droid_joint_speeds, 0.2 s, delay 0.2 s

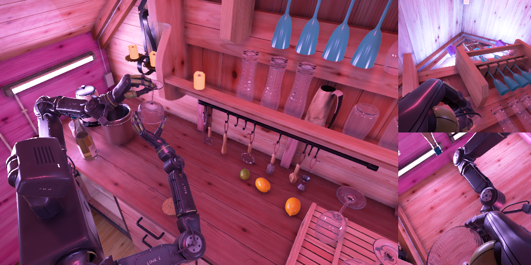R joints 75 7 -68 89 16 26 -32, 435 225 388, 46 74 50, -88 43 19, 96, tips 15 -12 123, 21 106 124, 4 104 125, -13 105 122, -28 100 105. L joints -17 109 54 132 11 -43 101, 451 217 528, 95 -25 -17, -16 5 -99, 0, tips 14 -42 124, 25 -54 125, 6 -54 125, -10 -43 56, -22 -42 51. Torso joints 357. Camera 190 -561 1001, 39 64 -66, 85 -52 0

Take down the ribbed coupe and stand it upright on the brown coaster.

[0.00, 0.00, 0.00, 0.00, 0.00, 0.00, 0.00, 0.11, 0.001, 0.034, 0.007, 0.000, -0.025, 0.003, 0.000, 0.006, -0.001, 0.000, 0.000, 0.000, 0.002, 0.024, -0.010, 0.00, 0.00, 0.00, 0.00, 0.00, 0.00, 0.00, 1.00, 0.006, -0.001, -0.003, 0.000, 0.000, 0.000, -0.002, 0.008, -0.009, 0.000, 0.000, 0.000, 0.000, 0.000, 0.000, 0.000]
